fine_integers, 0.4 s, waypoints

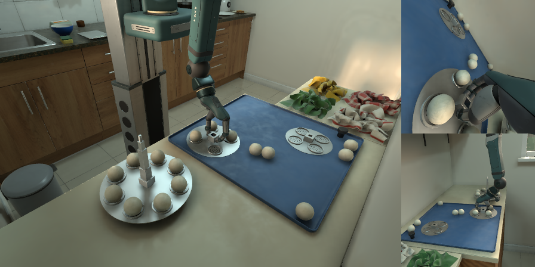R 422 -190 24, -5 -23 -97, 98 -19 0, 32, tips 15 23 124, 21 71 125, 4 70 125. Base. Camera 701 -770 494, -40 70 -59, 85 52 3
42211,-18971,2425,22965,19021,-2717,3241,1540,2300,12410,2146,7063,12512,395,7021,12507,0,0,0

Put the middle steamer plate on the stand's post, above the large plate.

42176,-18946,2185,22960,19025,-2706,2813,1487,2278,12418,2125,6393,12528,394,6780,12530,0,-1,-2
